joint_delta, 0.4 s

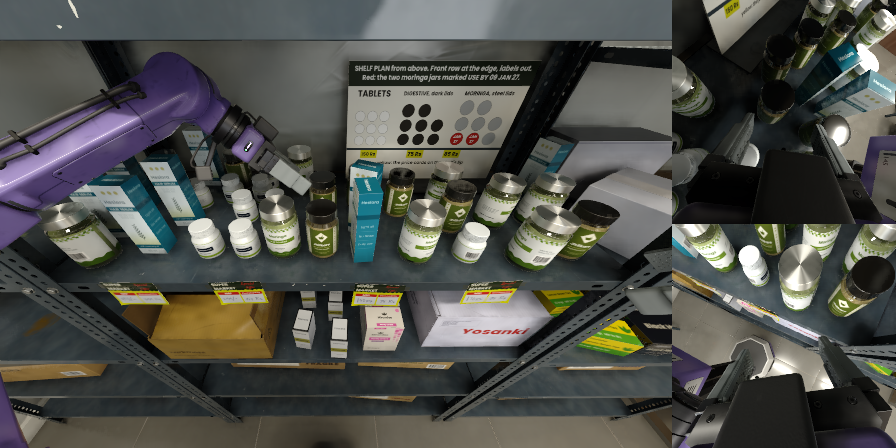R joints 149 102 92 121 3 -151 62, 302 -394 1324, 44 30 -85, 57 -82 0, 94. L joints 127 42 80 85 -16 -84 2, 532 78 1338, 14 -67 -73, -93 -35 14, 82. Torso joints 826. Base. Head 0 40. Camera 135 0 1552, 77 0 -64, 0 -100 0

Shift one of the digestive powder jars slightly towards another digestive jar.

R500500501500501499501500 L470375481405478453433500 B500500500
